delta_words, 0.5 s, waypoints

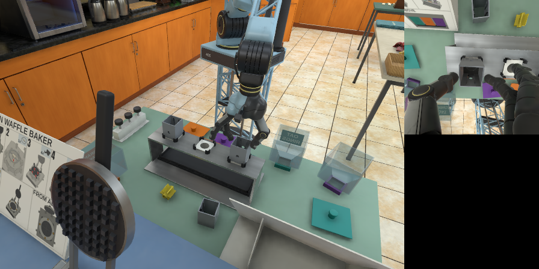R 142 498 629, -1 100 0, -88 -1 47, 58, tips 0 -42 176, 30 94 176, 0 39 178, -30 95 176. Camera 732, 1 61 79, 100 -2 0

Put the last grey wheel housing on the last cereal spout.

R up 8 near 1 tipaway 0 open 10t500495500i500527483m500506500r500528482
